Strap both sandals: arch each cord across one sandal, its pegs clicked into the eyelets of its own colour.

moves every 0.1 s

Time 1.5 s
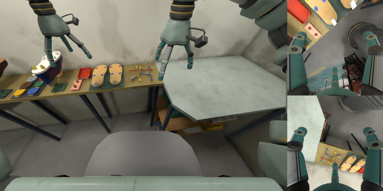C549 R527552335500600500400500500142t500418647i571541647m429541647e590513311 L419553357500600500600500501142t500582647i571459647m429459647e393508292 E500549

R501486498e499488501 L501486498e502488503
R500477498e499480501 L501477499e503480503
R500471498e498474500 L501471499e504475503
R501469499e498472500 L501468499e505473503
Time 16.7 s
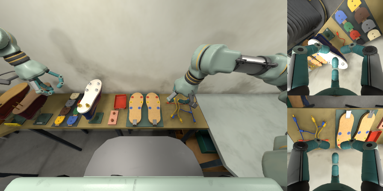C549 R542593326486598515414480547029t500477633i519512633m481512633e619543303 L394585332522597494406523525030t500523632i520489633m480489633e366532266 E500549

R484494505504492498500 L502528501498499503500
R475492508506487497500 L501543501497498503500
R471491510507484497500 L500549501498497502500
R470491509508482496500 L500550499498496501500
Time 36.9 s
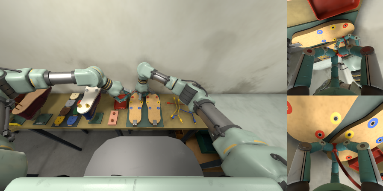C549 R498636366492600499405492470008t500487631i510505631m490505631e558581321 L478614349554581523462500592007t500518633i506496632m492494633e387550301 E500549

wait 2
Rt500512492i484492487m515491487
Rt500504497i494497496m506497496
Rt500499500i501500500m499500500
Rt500498500i502501500m498501500
Rt500496500i503502500m497502500
R502499499t500496500i504502500m497502500
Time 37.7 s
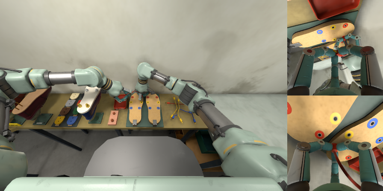C549 R498636366492600499405492470013t500484632i512506631m488506631e558581321 L478614349554581523462499592007t500518633i506496632m492494633e387550301 E500549

Rt500491501i508505501m491506501
Rt500494501i507505501m493505501
hold
hold
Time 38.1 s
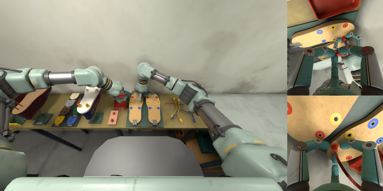C549 R498636366492600499405492470029t500477633i519511632m481511632e558581321 L478614349554581523462499592007t500518633i506496632m492494633e387550301 E500549

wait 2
R501497499
R501493499
R501486498 L502500499
R501477498 L505509502501500497500
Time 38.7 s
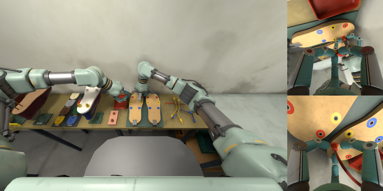C549 R498635366492600499405492470030t500477633i520511632m480511632e558580322 L478614349554581523462499592007t500518633i506496632m492494633e387550301 E500549

R501470498e498486505 L509520505502501494500
R501465499 L512528507502501492500
R500464499500500501500 L513530507502501492500
R501465499500500507500 L513529508503500492500
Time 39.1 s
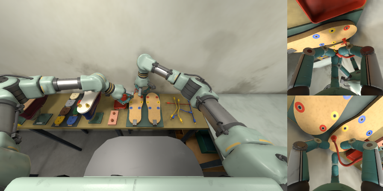C549 R498623366492600499405492470030t500477633i520511632m480511633e559574324 L482623352561576523463501593007t500517632i506496632m492494633e388559302 E500549

R503469498500500513500 L512527507503500492500
R504479498500500512500 L509518504
L506508501
hold
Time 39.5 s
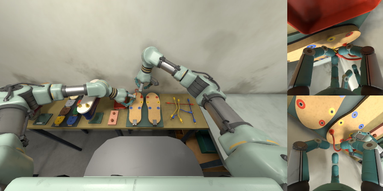C549 R498615366479598499407480470030t500477633i520511632m480511632e565572324 L485630354566571525463501593007t500517632i506495633m492494632e390567302 E500549

L499499500500501501500
R501499499 L495497503498504505500
L492496507496509509500
L491495509495512512500
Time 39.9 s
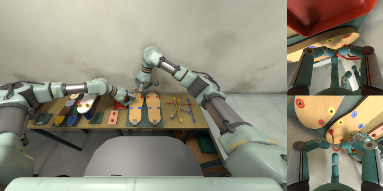C549 R498615366479598499407480470030t500477633i520511632m480511632e565572324 L483630355563575521467502595007t500517632i506495633m492494632e391565304 E500549

L491494509495513513500
L490494509495513514500e522484518
L489494510495513514500t500495498i497506496e525484519
L489495510495513514500
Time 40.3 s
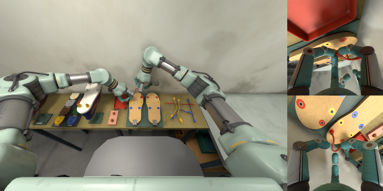C549 R498615366479598499407480470030t500477633i520511632m480511632e565572324 L478629359552585506483504598007t500517632i506496633m492494632e398559309 E500549

L490495509496512513500
L494496505497508509500
hold
L500499499
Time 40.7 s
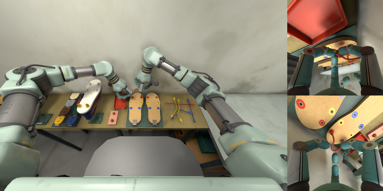C549 R498615366479598499407480470030t500477633i520511632m480511632e565572323 L475628361542591496494507600007t500517632i506496632m492494632e404556313 E500549

hold
hold
Lt500497499i498503498m501502499
Lt500500499i499500500m501500500
Lt500502500i501499500m499499500
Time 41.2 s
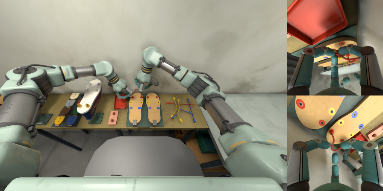C549 R498615366479598499407480470030t500477633i520511632m480511632e565572324 L475629361542591496494507600008t500518632i506495633m492494633e404556313 E500549

Lt500503500i503499500m497499500
Lt500504500i504498499m496498500
Lt500507500i511494500m489495500
Lt500510501i514492500m487493500
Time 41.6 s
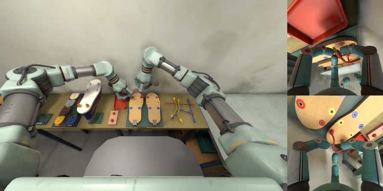C549 R498615366479598499407480470030t500477633i520511632m480511632e565572323 L475629361542591496494507600017t500522632i511493632m488492632e404556313 E500549

Lt500505500m489495500
Lt500501500
hold
hold
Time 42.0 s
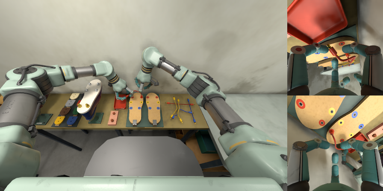C549 R498615366479598499407480470030t500477633i520511632m480511632e565572323 L475629361542591496494507600036t500527633i522487633m478487633e404556313 E500549

hold
R501497497499501501500 L500492497501501502500
R502495493499502503500 L500481493502502504500
R503492487498505507500 L498467488504503507500
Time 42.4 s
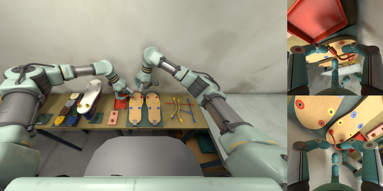C549 R498615365478598499407479471030t500477633i520511632m480511632e566572323 L475626360540592497494506600037t500526633i523486633m477487633e404554313 E500549

R504491481496507511500 L495456483506503509500
R500492478495509514500 L490453482506503508500e490461491
R494496478494510516500 L485458483505502505500
R485499482494511517500 L480468489503501501500
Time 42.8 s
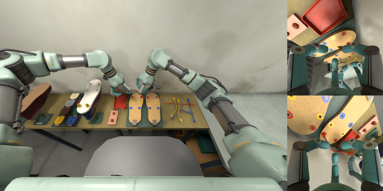C549 R497612358463593497409463483030t500477633i520511632m480511632e575577321 L471611355531595503498498600037t500526633i523486633m477487633e399540310 E500549

R477502489493511518500 L478477494502501497500
R470502497493511518500 L479484499501501496500
R467501503494511518500 L482487501500500497500
R468499508494511518500e481527492 L485488501
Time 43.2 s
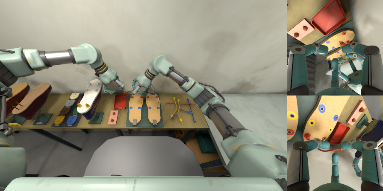C549 R487613356443582496418442499030t500477633i520511632m480511632e574586318 L464604354534594504498496600037t500526633i523486633m477487633e392538304 E500549

R471497510494511518500 L488488500
R478496509495509514500 L493489498
R489496505498506508500 L496493498
R497497501
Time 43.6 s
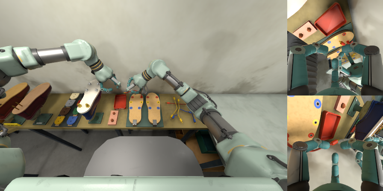C549 R478612360429570498430429512030t500477633i520511632m480511632e569593316 L460601354534594504498497600037t500526633i523486633m477487633e390537302 E500549

hold
hold
hold
R510491496501499502500 L500498499500497503500t500496500i497502500m503502500
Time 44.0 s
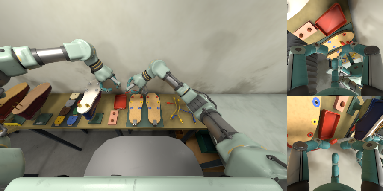C549 R478612360428570499431429512030t500477633i520511632m480511632e569593315 L460601354534594504498497600037t500526633i523486633m477487633e390537302 E500549

R520483493502498503500 L500497499501494506500t500497499i498502499m503502499
R532476493504497504500 L503501499502491509500t500497500i498502500m503502500
R537475495504495505500 L509508499502489512500t500499499i498502499m502501499
R536478498504495505500 L517515501501488513500t500499500i499501500m500500501
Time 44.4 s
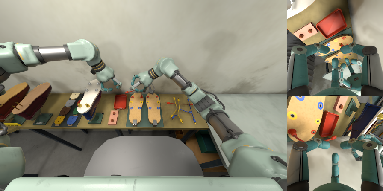C549 R487605358425566499434426507030t500477633i520511632m480511632e579592314 L460602354525597508488495599030t500523632i520488632m480489632e393533304 E500549

R531483500503495504500 L524520504501488513500i498501499m502501499e541489525
R522487500502496502500 L528521506501488512500t500501501i500500501m500500501
R515490500501497501500 L528519506501489512500t500500501
R509492500 L525516505501490510500
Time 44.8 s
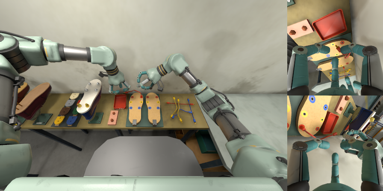C549 R496600358423564497436423502030t500477633i520511632m480511632e585590313 L468609357507599511475491596029t500523633i520489633m481489633e408529313 E500549

R506494500500500501500 L519512504501492508500
L511507501501495505500
hold
L500500499
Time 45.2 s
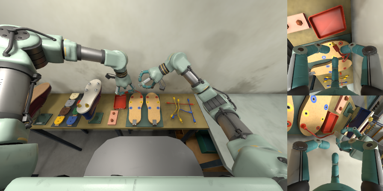C549 R497598359422563497437422502030t500477633i520511632m480511632e586590313 L473613358499599512468488594029t500523633i520489633m481489633e417528317 E500549

hold
L500499499
hold
hold
L500505499501500500500
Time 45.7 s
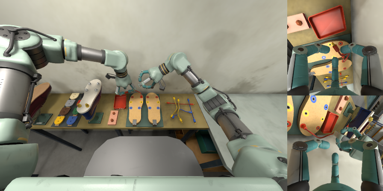C549 R497599359422563497437423502030t500477633i520511632m480511632e586590313 L473613358499599512468488594029t500523633i520489633m481489633e418528317 E500549

L499511499501501500500
L499516498502501500500
L499515499
L499510499
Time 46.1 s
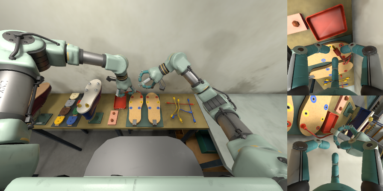C549 R497599359423563497437423502030t500477633i520511632m480511632e586590313 L473618358499599514469486594029t500523633i520489633m481489633e417532318 E500549

hold
hold
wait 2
Lt500496500i496502500m504502500
Lt500495500i495503500m505503500
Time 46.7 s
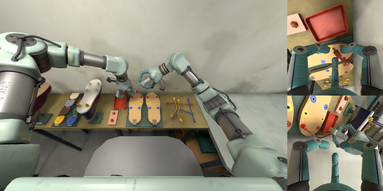C549 R497598359422563497437423502030t500477633i520511632m480511632e586590313 L473619358499599514469486594028t500522633i519489633m481489633e417533318 E500549

Lt500495500
Lt500496500i495503500m505503500
Lt500496500i495503500m505503500
Lt500496500i495503500m501500500
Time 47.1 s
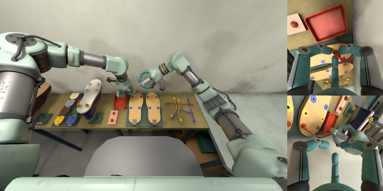C549 R497599359422563497437423502030t500477633i520511632m480511632e586590313 L473619358499599514469486594016t500517633i514492633m486492634e417533318 E500549

Lt500501499i495503499m500500499
Lt500499498i498501498m503502497
Lt500497497i496503496m507505496
Lt500495497i496503496
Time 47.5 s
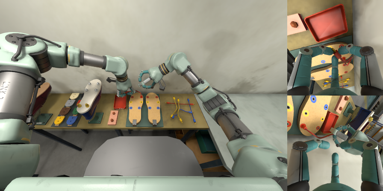C549 R497599359423563497437423502030t500477633i520511632m480511632e586590313 L473619358499599514469486594014t500517633i511493633m488492632e417533318 E500549

hold
Lm503503498
hold
Li497503498
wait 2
L504496496502504494500
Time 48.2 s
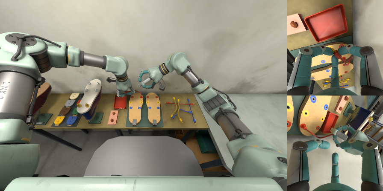C549 R497599359422563497437423502030t500477633i520511632m480511632e586590313 L473619358499599514469486594012t500516632i511494632m489493632e417533318 E500549

L507493495503509488500
L508491494504511483500
L508491494504512482500
L508492494504512482500
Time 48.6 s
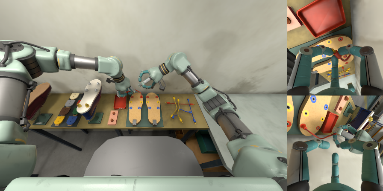C549 R497598359422563497437423502030t500477633i520511632m480511632e586590313 L476617357518597517478487597012t500516632i511494632m489493632e407537314 E500549

L508493494504512483500i498504498
L508493495504511483500
L508493495504511483500
L508494495504512482500e480524488
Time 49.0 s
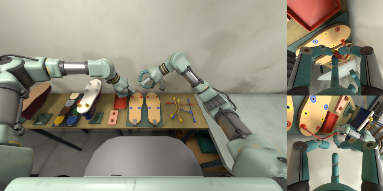C549 R497599359423563497437423502030t500477633i520511632m480511632e586590313 L480615355541589518490485598012t500517632i511494632m489493632e397546309 E500549

L508494496504512482500e482525489
L509495496504512482500
L510496496504511483500
L511498496504511483500
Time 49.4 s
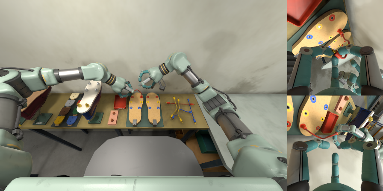C549 R497598359423563497437423502030t500477633i520511632m480511632e586590313 L484613354562577514501482598012t500517632i511494631m489493632e391555305 E500549

L512499497504511483500
L514504497504512483500t500495497i499504499m502504498
L515506498504511484500
L512505498503507489500t500494497m502504497
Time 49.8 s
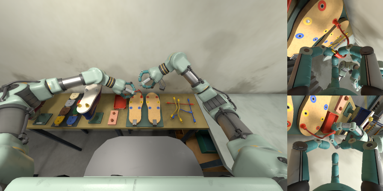C549 R497598359423563497437423502030t500477633i520511632m480511632e586590313 L489614353578562507510476596011t500517632i511494631m489494632e391568303 E500549

L506502498502503494500i498505498m503505497
Lt500493496i497505497m504505496
L500499498
L493503502499499505500t500494497i498505498
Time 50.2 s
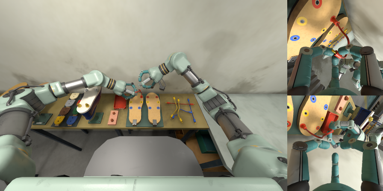C549 R497598359423563497437423502030t500477633i520511632m480511632e586590313 L490615353582558506512474596011t500517632i510494631m490494632e391572302 E500549

L485508507498498511500
L480511510497497515500
L479513510497497516500e507480510
L478513509497497516500i499504499m502504498
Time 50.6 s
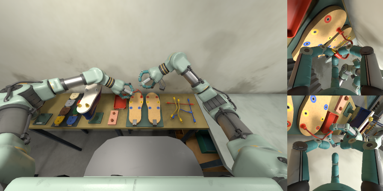C549 R497598359423563497437423502030t500477633i520511632m480511632e586590313 L484619357572570506512479597011t500517633i511494631m490494631e392566304 E500549

L479512509497498515500t500495497i499503499m500504498
L486508506498498511500m500504499
L494503502
hold
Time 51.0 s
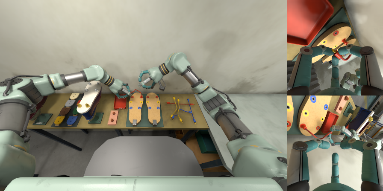C549 R497599359423563497437423502030t500477633i520511632m480511632e586590313 L477623359561579506512484598011t500517632i511494632m489494632e393562306 E500549

hold
hold
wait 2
Lt500497498i499502499m501502499
Lt500500501i499500500m501500500
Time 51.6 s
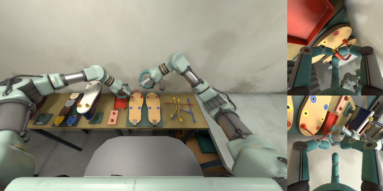C549 R497599359423563497437423502030t500477633i520511632m480511632e586590313 L477623359561579506512483598012t500517633i510494632m489494632e393562306 E500549

Lt500502500i501499500m499499500
Lt500503500i503499500m497499500
Lt500504500i504498500m496498500
Lt500508500i510495500m491495500
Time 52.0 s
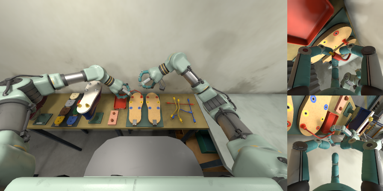C549 R497599359423563497437423502030t500477633i520511632m480511632e586590313 L477623359561579506512483598018t500521633i513492632m487492632e393562306 E500549

Lt500508500i511494500m490494500
Lt500505499
Lt500501500m495497501
hold
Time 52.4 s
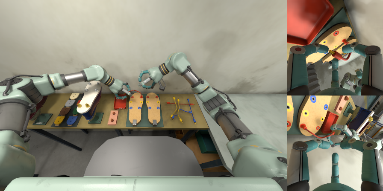C549 R497599359423563497437423502030t500477633i520511632m480511632e586590313 L477623359561579506512483598037t500527633i523487632m478487632e393562306 E500549

hold
hold
R500497498 L500493499500500502500
R500495498 L498482499501499504500
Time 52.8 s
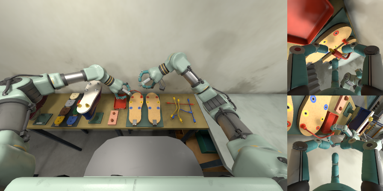C549 R497598359423563497437423502030t500477633i520511632m480511632e586590313 L477622359560580506512484598037t500526633i523486632m477487633e393562306 E500549

R499493498500501499500 L496469498502498508500
R497492499499502497500 L493458497503496511500
R491494498497503496500 L489452495503495513500e499453499
R483497497495505494500 L482449494503493513500
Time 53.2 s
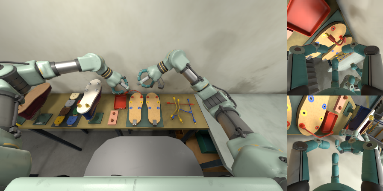C549 R495597359425566497434425505030t500477633i520511632m480511632e585587314 L474608358548587511510482598037t500526633i523486632m477487633e392549306 E500549

R472504497494507492500 L474454494502493510500
R461511496492509489500 L466463496501494505500
R456518496491510488500e458492513 L463477499499496500500
R459522496491510487500 L463490502497498497500
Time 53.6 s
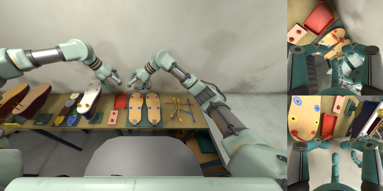C549 R481602358434575498426436520030t500477633i520511632m480511632e575583319 L461596358542589515504481598037t500526633i523486632m477487633e387539300 E500549

R470520497493508490500 L471497502497500496500
R485511498496505494500 L485500501
hold
hold
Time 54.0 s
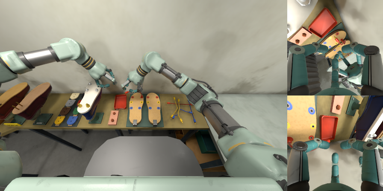C549 R476606357440580498423443528030t500477633i520511632m480511632e567582321 L456596358545588513504484599037t500526633i523486632m477487633e384541297 E500549

L502498498500500500500
hold
hold
hold
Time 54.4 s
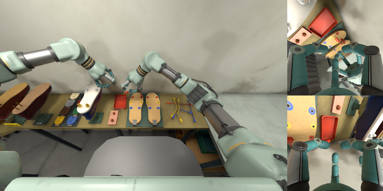C549 R476606357440580498423443528030t500477633i520511632m480511632e567582321 L456596358545588513503484599037t500526633i523486632m477487633e383541297 E500549

R500504496500500506500
R500510494500500513500
R501516495500501517500
R501516498500501516500
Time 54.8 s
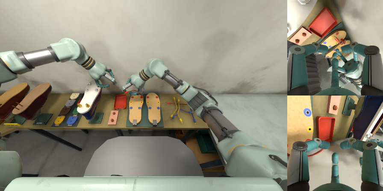C549 R475610356429570498432432528030t500477633i520511632m480511632e569590317 L456596358545588513503484599037t500526633i523486632m477487633e383541297 E500549

R500517505500501511500
R499517510
R499517514
R500516514 L501499499
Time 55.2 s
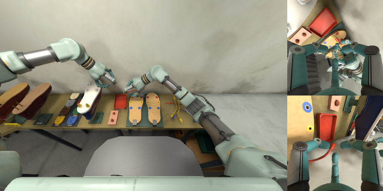C549 R475617360424565498437428529030t500477633i520511632m480511632e569597314 L456596358545588513503484599037t500526633i523486632m477487633e383541297 E500549

R500510509
R501504503
hold
hold
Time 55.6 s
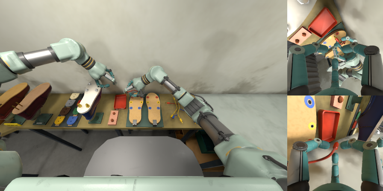C549 R474619362424565498437427529030t500477633i520511632m480511632e567598313 L456596358545588513503484599037t500526633i523486632m477487633e383541297 E500549

hold
R496501498501496504500t500505500i496498500m503498500
R493504498502494507500t500506500m504498500
R494504498502494506500i496498500m504498500
R497501498501497503500t500504500i496498500m504497500
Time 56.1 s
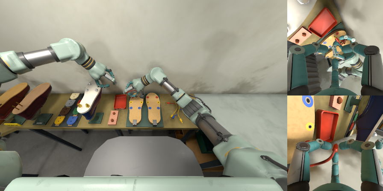C549 R472621362420560495440424524022t500482633i516509632m483510633e565600312 L456596358545588513503484599037t500526633i523486632m477487633e383541297 E500549

Rt500504500i496498500m504497500
Ri496498500m504497500
Rt500504500i496498500m504498500
Rt500504500i496497500m504498500
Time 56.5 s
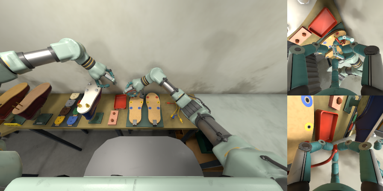C549 R472621361420560494441423524013t500486633i512507633m488507633e564600312 L456596358545588513503484599037t500526633i523486632m477487633e383541297 E500549

Rt500505500i496497500m505498500
Rt500500499i499499499m501499499
Rt500506495i491495493m509494493
Rt500512489i483491484m517490484
